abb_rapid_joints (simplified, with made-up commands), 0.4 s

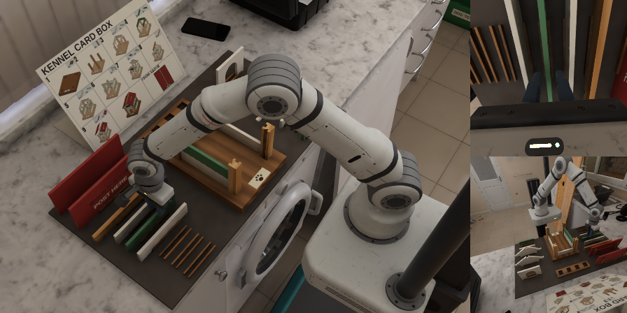R joints -29 41 98 0 42 -58, 553 274 72, 0 0 -100, 100 -6 0, 24. Torso joints 607. Base. Camera 25 716 1213, 32 -49 -81, -84 -54 0
MoveAbsJ [-29.0,40.6,97.7,0.1,41.5,-57.6], v10, fine, tool0;
g_MoveTo 24.0;
Set_torso [607.5];
Set_base [0.0,0.0,0.0];

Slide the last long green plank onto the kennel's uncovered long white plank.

MoveAbsJ [-29.1,43.3,98.1,0.1,38.6,-57.5], v80, fine, tool0;
